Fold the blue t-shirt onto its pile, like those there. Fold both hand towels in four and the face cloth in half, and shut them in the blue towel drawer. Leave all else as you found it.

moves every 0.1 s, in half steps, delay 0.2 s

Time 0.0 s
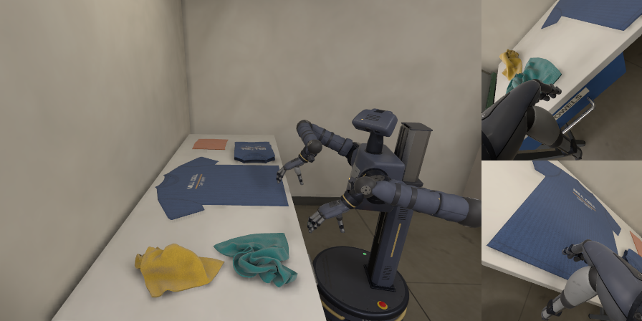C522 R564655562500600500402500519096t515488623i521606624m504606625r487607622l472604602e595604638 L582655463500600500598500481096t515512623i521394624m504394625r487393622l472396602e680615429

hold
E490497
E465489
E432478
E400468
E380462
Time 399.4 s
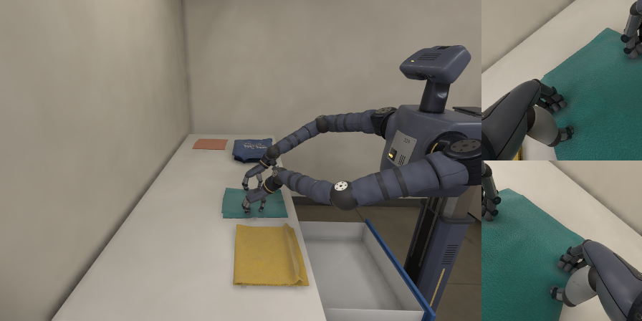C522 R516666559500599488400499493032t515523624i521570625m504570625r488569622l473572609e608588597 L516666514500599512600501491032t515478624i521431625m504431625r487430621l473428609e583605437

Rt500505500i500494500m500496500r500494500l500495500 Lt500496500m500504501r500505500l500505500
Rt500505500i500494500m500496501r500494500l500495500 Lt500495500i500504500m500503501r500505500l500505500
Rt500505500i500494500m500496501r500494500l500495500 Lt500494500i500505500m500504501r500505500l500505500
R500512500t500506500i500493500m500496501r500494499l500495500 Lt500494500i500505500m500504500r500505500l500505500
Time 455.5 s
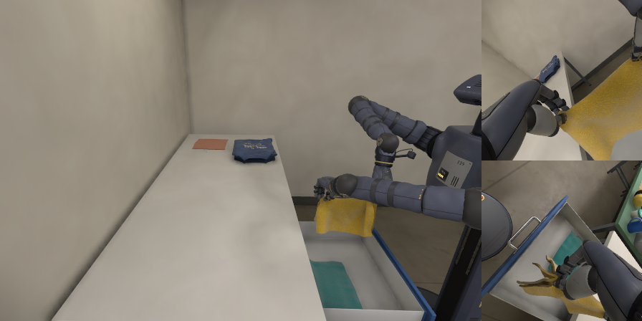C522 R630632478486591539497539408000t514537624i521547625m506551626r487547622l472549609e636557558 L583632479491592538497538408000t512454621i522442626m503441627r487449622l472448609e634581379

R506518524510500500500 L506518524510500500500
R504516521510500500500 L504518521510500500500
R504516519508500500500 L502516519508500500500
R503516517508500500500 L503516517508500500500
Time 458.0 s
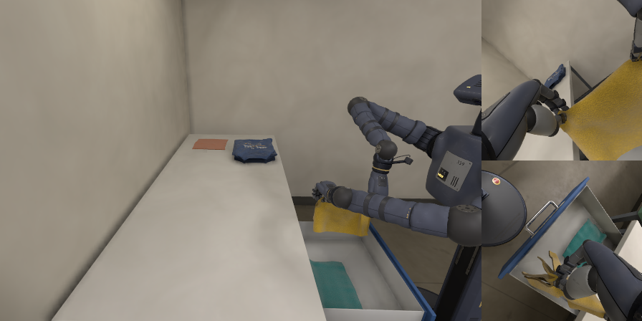C522 R632639487486585550497550414000t514537624i521547625m506551626r487547622l472549609e636558559 L585639488491586550497550413000t512454621i522441626m503440627r487449622l472448609e633594382

R497490526496502497500 L498488528496500501500
R498490530495502497500 L498488530496500499500
R498490532495502497500 L496490532496500499500
R498490532495502497500 L495492534496500501500
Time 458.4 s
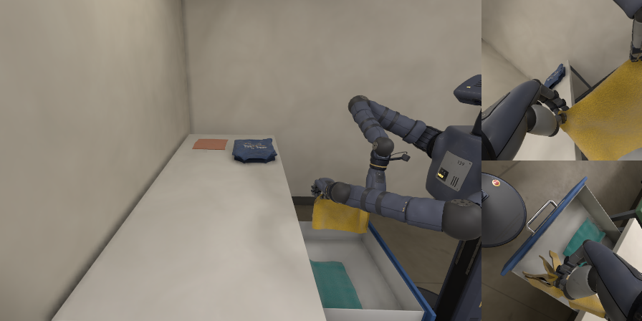C522 R631637492488587547496547412000t514537624i521547625m506551626r487547622l472549609e639558566 L584637493491587548497548412000t512454621i522441626m503440627r487449622l472448609e630591387

R497492536495502497500 L497490538494500501500
R498494540495502497500 L498492538494498501500
R500498543495502497500 L498496542494498501500
R499500545495500497500 L499498545494500501500
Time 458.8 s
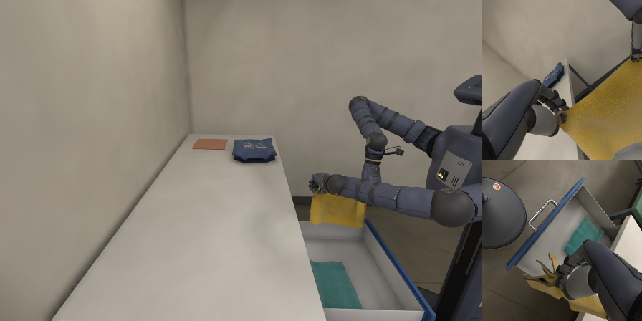C522 R630635499490589544496544410000t514537624i521547625m506551626r487547622l472549609e643559574 L584635500491589545497545411000t512454621i522441626m503441627r487449622l472448609e628588392

R498502551495500497500 L498500551494500501500
R499506555493502496500e548520558 L499504555494500501500
R501510557493502496500 L501510557492500500500
R501512557492502498500 L499512557491500502500
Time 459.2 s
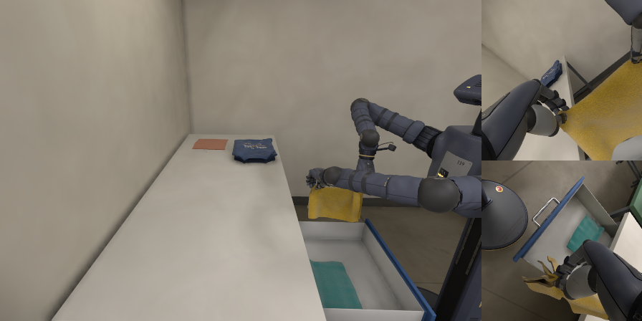C522 R630636510493592539497539408000t514537624i521547625m506551626r487547622l472549609e653565588 L583636512491591540497540408000t512454621i522442626m503441627r487449622l472448609e625584405

R502514551494502499500 L500512551493500503500
R502518541494500499500 L500518541494500501500
R502526533496500499500 L500526533494498501500
R500536529496500499500 L500536529
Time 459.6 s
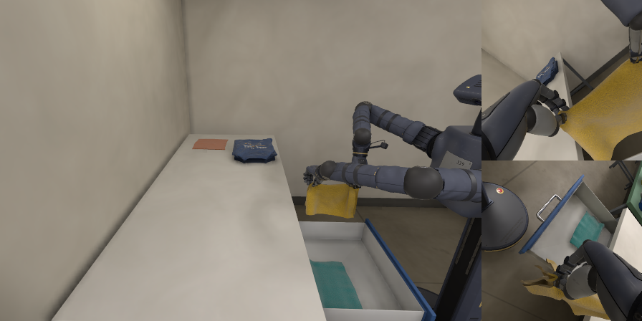C522 R630639521494594534496534406000t514537624i521547625m506551626r487547622l472549609e663571599 L583639522491593535496534406000t512454621i522442626m503441627r487449622l472448609e624583418

R501544525 L501542525498500502500
R502546519498500500500 L500546518498500500500
R502544511498500500500e505514505 L500544510498500500500e503540517
R500538502e500508502 L500540502e503544507
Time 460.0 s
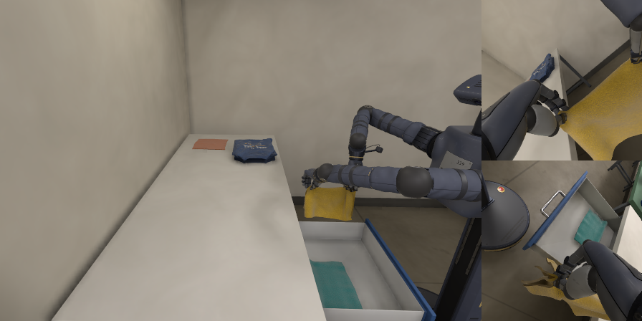C522 R630647526494595532496532405000t514537624i521547625m506551626r487547622l472549609e667576602 L584646527490594532496532405000t512454621i522442626m503441627r487449622l472448609e624586424

R500534492e487508493 L499534494e503540495
R501532486e482508490 L501530486e503530486
R500528482e478504489 L500528480
R502526478 L500526478
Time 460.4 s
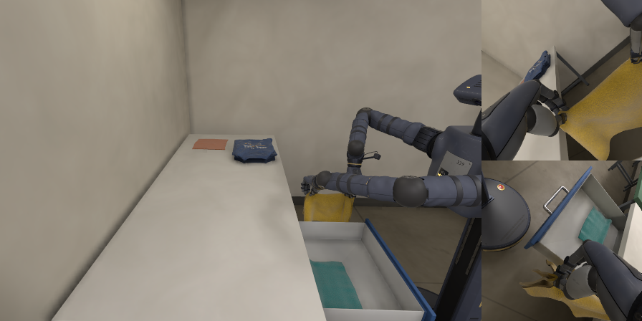C522 R630656526494595531497531405000t514537624i521547625m506551626r487547622l472549609e665579601 L584656527491594532497532405000t512454621i522442626m503441627r487449622l472448609e625596424

R502524470 L502524472
R501522465502500500500 L501522465
R501518455504500501500 L499520455504500501500
R502518447506500501500 L500518449506500499500
